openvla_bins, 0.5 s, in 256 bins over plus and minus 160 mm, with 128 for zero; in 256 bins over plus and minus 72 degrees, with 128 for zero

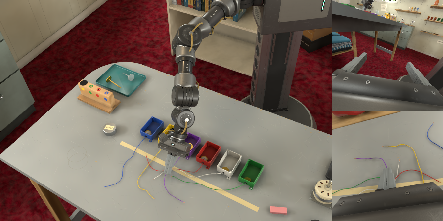R 6 222 1404, -26 95 17, -87 -31 39, 0. L 783 50 1661, -98 9 20, 8 -72 69, 110. Camera 2062, -8 -67 -73

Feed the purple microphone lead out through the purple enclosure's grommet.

123 134 122 125 126 130 1 128 128 128 128 128 128 255
